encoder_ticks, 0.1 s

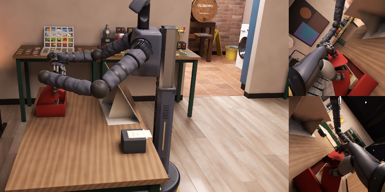R joints 57 19 -46 52 121 -93 -106, 562 -47 167, -7 63 -78, -52 64 57, 71, tips 15 4 125, 24 90 125, 7 91 125, -10 41 66, -22 39 60. L joints 52 40 -49 77 122 -76 -90, 545 128 166, 8 -49 -87, 27 85 -46, 71, tips 15 -4 125, 24 -90 126, 6 -89 126, -10 -41 66, -21 -39 60. Torso joints 683. Base. Camera 197 1906 790, -9 -93 -35, -100 7 5
2701,2266,1520,2637,3425,986,847,71,15,4,125,24,90,125,7,91,125,-10,41,66,-22,39,60,2635,2501,1488,2922,3435,1188,1029,71,15,-4,125,24,-90,126,6,-89,126,-10,-41,66,-21,-39,60,683,0,0,2048

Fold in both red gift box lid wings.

2679,2286,1537,2685,3427,1046,902,82,14,-2,124,24,96,125,7,95,125,-10,41,66,-21,39,60,2610,2525,1503,2970,3428,1240,1042,80,15,0,125,24,-95,126,7,-96,126,-10,-41,66,-21,-39,60,683,0,0,2048
